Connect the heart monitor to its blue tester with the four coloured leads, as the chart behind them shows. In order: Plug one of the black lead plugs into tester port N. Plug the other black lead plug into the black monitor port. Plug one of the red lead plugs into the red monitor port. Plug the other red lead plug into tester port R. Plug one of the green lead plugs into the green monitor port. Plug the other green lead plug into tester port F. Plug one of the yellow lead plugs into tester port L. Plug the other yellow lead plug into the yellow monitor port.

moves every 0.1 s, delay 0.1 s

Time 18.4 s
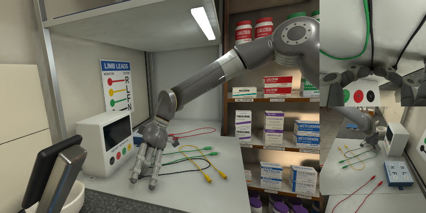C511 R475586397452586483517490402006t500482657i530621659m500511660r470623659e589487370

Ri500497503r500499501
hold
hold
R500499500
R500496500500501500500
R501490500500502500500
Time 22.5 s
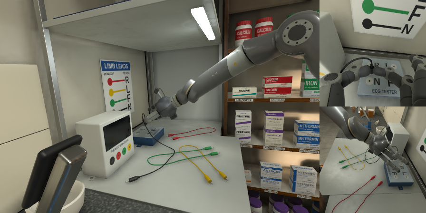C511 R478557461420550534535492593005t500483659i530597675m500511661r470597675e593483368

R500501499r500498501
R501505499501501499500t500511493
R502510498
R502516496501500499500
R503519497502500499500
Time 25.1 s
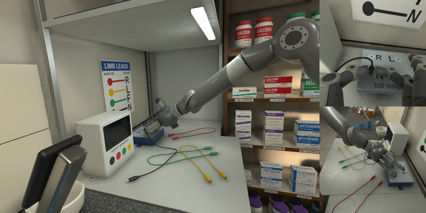C511 R479568460421550535536492593013t500479659i530602673m500516661r470598675e594486373

R497495501t500501499i500515490m500500499r500517489
R499498501t500501500i500513490
Rt500501500i500510492r500507494
Rr500505496
Rt500504500i500503497m500496500r500507494
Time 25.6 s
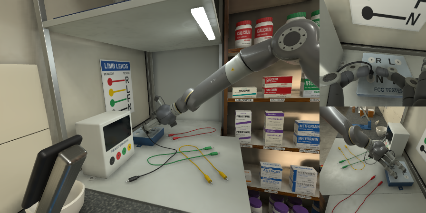C511 R478566461420550534536494593013t500481658i530623659m500517660r470618663e593487373

R499498500t500505500m500495500
R498497500i500501499m500495500
Rt500504500m500495500
Rt500504500m500495500
R500500500t500504500m500495500
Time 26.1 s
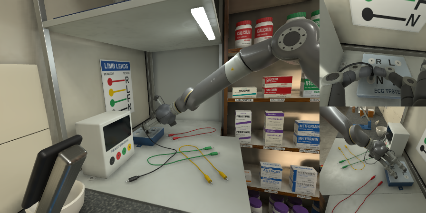C511 R477565461420550534536494593002t500486658i530623659m500511660r470625657e593487372

Rt500503498m500494497
R501502500t500508495i500498502m500486492r500496503
R502504500t500512492i500494505m500480487r500492507
R502507500t500512492i500491507m500480487r500492507
R501510501t500514491i500491507m500478485r500492506
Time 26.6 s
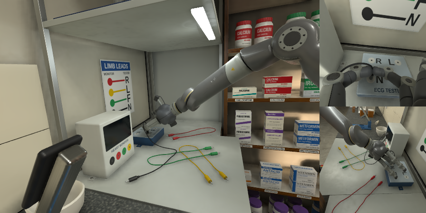C511 R478566461420549535536493593000t500488657i530618663m500508660r470620661e593487373

R500513501t500515490i500494505m500476483r500492506
R499517501t500517490i500497502m500473481r500493505
R498518501499500499500t500518488m500472479r500492505
R500518501i500498501r500493504
R500519501t500517489i500497502r500494503
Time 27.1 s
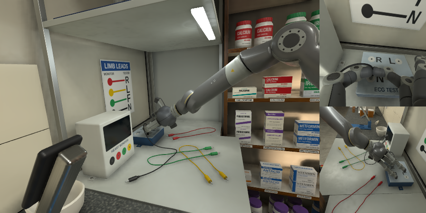C511 R478568461420549535536493593000t500489656i530609670m500508659r470608670e593488374

R500520502i500497502r500494503
Ri500496502r500494503
R500519501i500498501m500472481r500494503
R501512501t500511493i500505497m500480487r500503498
R501504500t500501499i500513491m500496497r500516490
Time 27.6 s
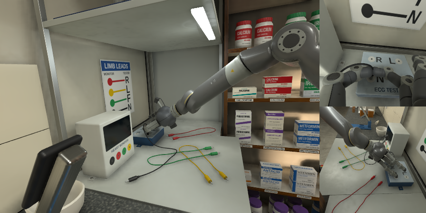C511 R477568461420549535536493593000t500489656i530604672m500508658r470599674e593488374

R501501500t500493501i500512491m500508501
R501499500t500492501m500510501r500516489
Rt500492502i500506495m500510502r500513490
Rt500495501i500507494m500505501
Rt500498500m500501500
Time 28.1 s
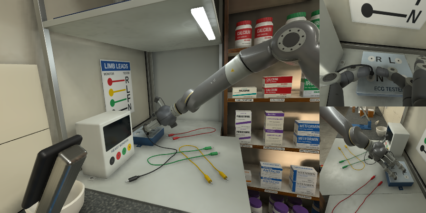C511 R478567461421550534536494593014t500481658i530613667m500518660r470621660e593487373

Rm500499500
R501500499t500496500m500503500r500501499
R504498498t500494501m500505500
R508496496m500505500
R512492494
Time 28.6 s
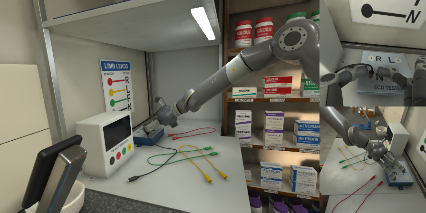C511 R479567460421550534536494593022t500476658i530613666m500521660r470624657e594487373

R515488493501499500500
R518482490503497498500
R518477486506495495500
R515476482510491492500
R512478479513486489500
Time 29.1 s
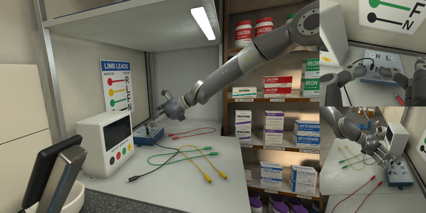C511 R488557454421551534530485594026t500474658i530613666m500523660r470625657e600479366

R509485476517482486500
R507491473520478484500
R505496473521476484500
R504500474520476485500
R502501474520475486500
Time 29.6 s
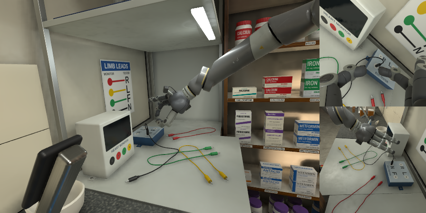C511 R493551440425561525486449585026t500474658i530613666m500523660r470625657e604471354

R501501474520474487500
R501502475519474488500
R501504475518473488500
R499504475518472489500
R498504476517472490500
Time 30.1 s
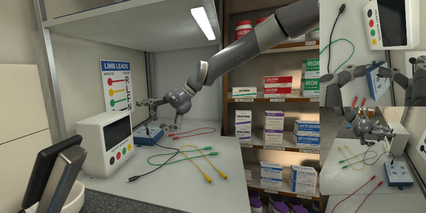C511 R494553425431571513438432540026t500474658i530613666m500523660r470625657e605469350

R497504477517472491500
R496505477517471492500
R495505477516470493500
R493506478515470494500
R492506479514469495500
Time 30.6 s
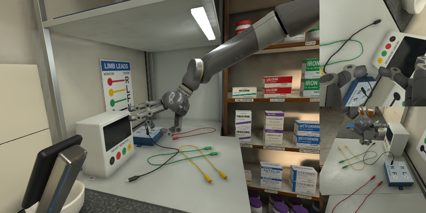C511 R492556412438579501423441476026t500474658i530613666m500523660r470625657e605469350

R492507479514468496500
R491507479514469497500
R490507479513469498500
R489508479512468499500
R488509481512467500500
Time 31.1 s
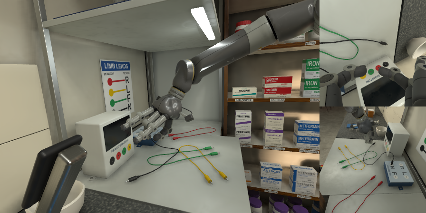C511 R487560400447584488453459421026t500474658i530613666m500523660r470625657e603472355

R486510481512467501500
R485510481511467502500e487513514
R485513481510468503500
R484516482509468504500
R485517484508471504500
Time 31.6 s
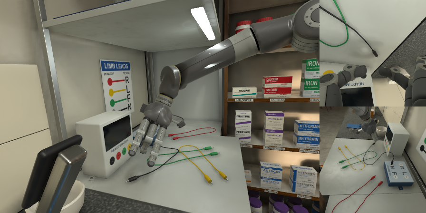C511 R479566388455586475513479403026t500474658i530613666m500523660r470625657e596479363

R487518487506475504500
R489517490505481503500
R492515493503487503500e495516516
R496508496501493502500e500510513
Re501503504
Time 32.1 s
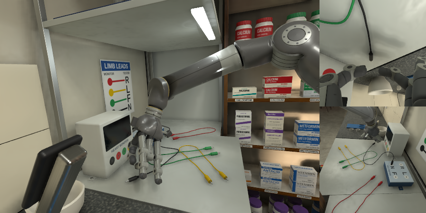C511 R473576382461586467550490414026t500474658i530613666m500523660r470625657e590489373

hold
hold
R501505501500500500500
R501511500e501507508
R500516500500499500500e502511513
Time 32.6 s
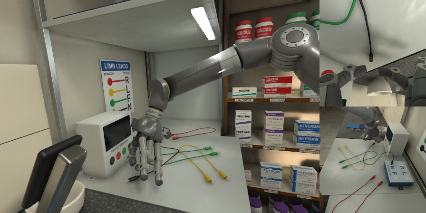C511 R473577383461586467551490415026t500474658i530613666m500523660r470625657e590490374

R500518500e502513514
R500516500500499500500e502511512
R501513500e501509509
R500509500e501505505
R500506500i500507494e500503502
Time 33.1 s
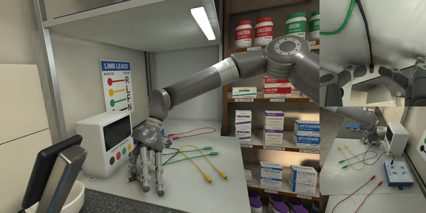C511 R473586383462586467552490415026t500474658i530614666m500523660r470625657e591496380

Ri500508494e500501501
R500503499i500508493
Ri500508493
Ri500507493
Rt500504501i500508492m500496500
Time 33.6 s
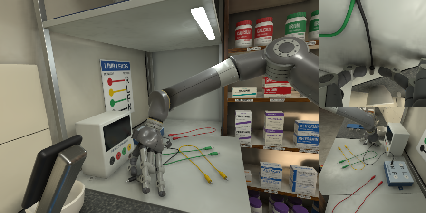C511 R473586383462586467552490415026t500474657i530620662m500523660r470625657e590497381

Rt500505501i500505495m500495500
Rm500495500
Rt500504500i500504496m500495500
Rt500503500i500504496m500495500
Rt500503500m500495500
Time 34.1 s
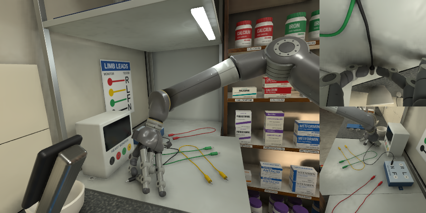C511 R473586383462586467552491415015t500479658i530620661m500517660r470625657e590496381

Rt500503500m500495500
Rt500503500m500495500
Rt500504500m500495500
Rt500502499i500504496m500495497r500499501
Ri500503498r500497503
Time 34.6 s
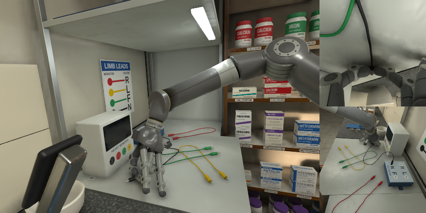C511 R473586383462586467552490415006t500483658i530620661m500512661r470625657e590497381

Rt500503498i500502498m500494496r500495504
Rt500503499i500501499m500494497r500495504
Rr500496503
Ri500496503
hold
R501499500
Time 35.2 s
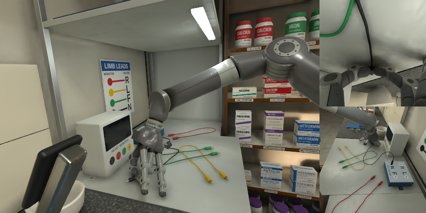C511 R473586383462586467552490415006t500483657i530620661m500512660r470619662e590496381

R500496500
R500489500500501500500
R500482499501503499500t500504498i500498502m500494497r500498502
R500476500502508499500i500496503m500493497r500496503
R500473500502513498500t500505497i500494504m500492496r500493505
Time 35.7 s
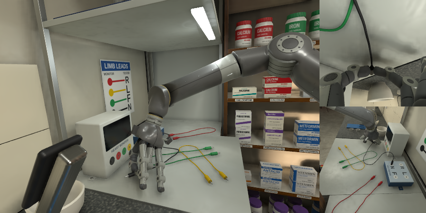C511 R473581383461587469549491413006t500482658i530618663m500511660r470618663e591494379

R501473501502519497500
R500475501502524497500t500506497i500496503m500491495r500495503
R500482501503528499500m500490495
R500490502503530500500t500507496m500489494
R499500503503528501500m500488493
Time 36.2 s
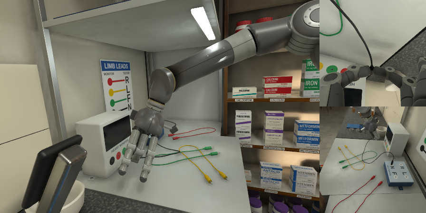C511 R473568384455589491506493400005t500482658i530611668m500511660r470610668e594480364

R497509504502525503500t500508496m500487493r500501500
R497514504501521504500
R496515503501515503500t500509495m500486492
R495513503501509502500
R495511502501504501500t500510495i500499500m500485491r500498501
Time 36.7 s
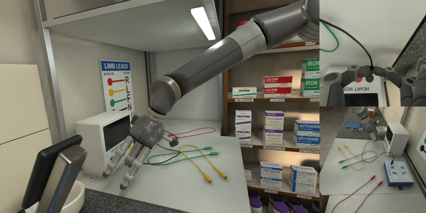C511 R471574386452587512468495406005t500483658i530610668m500511661r470611668e591474351

R498506501t500511494i500498501m500484490
Ri500497502m500483490r500497502
R500500500t500510494i500493504m500484490r500493504
Ri500492505r500492505
Ri500493504r500492504
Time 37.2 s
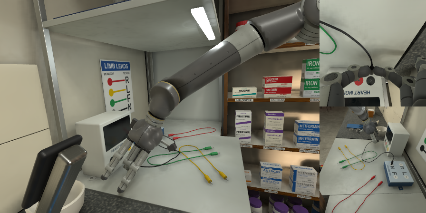C511 R470576387451586513466495406005t500483658i530605671m500511661r470606671e589475351

R496499502500501499500i500493503r500493503
R490498504499501499500
R485498506499500499500i500495502r500496502
R484498507
R485498506500500499500
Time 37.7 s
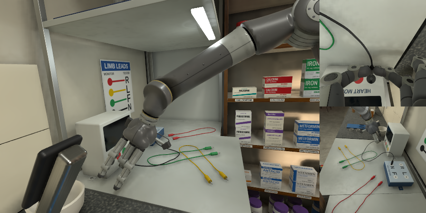C511 R465575389453587513465495406005t500483658i530596675m500511661r470597675e586477352

R488498505
R491499504
R493499503
R494500502
R495500502
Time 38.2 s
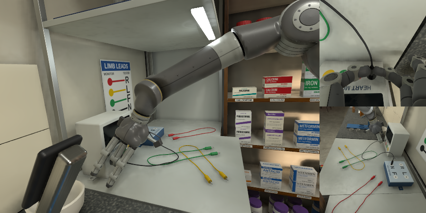C511 R459575391454588513465495406005t500483658i530595676m500511661r470596676e581481355

R495499502t500511494m500483489r500499500
R495500502t500513493m500480487
Rt500514491m500477484
R498499501t500516490m500475482
Rt500518488m500472479
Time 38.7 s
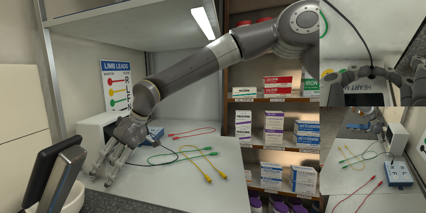C511 R458575391454588513465495406005t500483658i530595676m500511661r470594676e579482355

Rm500471478
Rt500515491m500477484
Rt500505497m500491495
R499500500t500499500m500501500
R500500500t500498500m500502500
Rt500496500m500504500
R503501499500499501500t500496500m500504500
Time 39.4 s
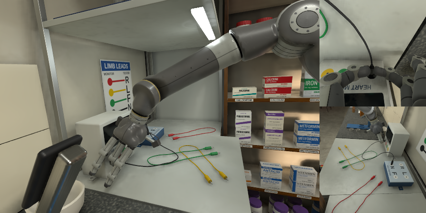C511 R458575391454588513465495406007t500482658i530595676m500512661r470595676e579482355

R505502498500497501500t500499500i500514493m500504500r500514493
R506503498500497501500t500501500i500520489r500520489
R506504498500498502500i500520488
R504503498i500515489m500501499r500515489
Ri500511491m500500499r500512491
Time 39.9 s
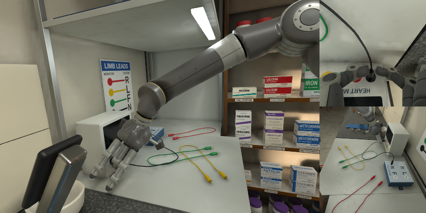C511 R460577390451586511469494405013t500481658i530615665m500517661r470613666e582481356

Rr500510493
Ri500505496
Rt500504500m500496500r500502498
R501501500t500505500m500495500
R502502500t500505500m500495500
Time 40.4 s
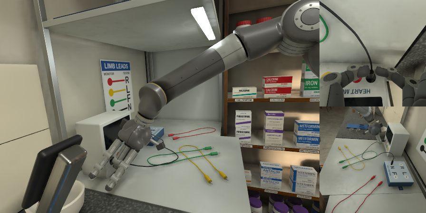C511 R461577390451586511469494405009t500482658i530625657m500515660r470623659e583481356

Rt500504500m500495500
Rt500504500m500495500
Rt500501500m500495500
Rt500506496i500498502m500490494r500502498
R499499500t500513492i500495505m500480487r500498501
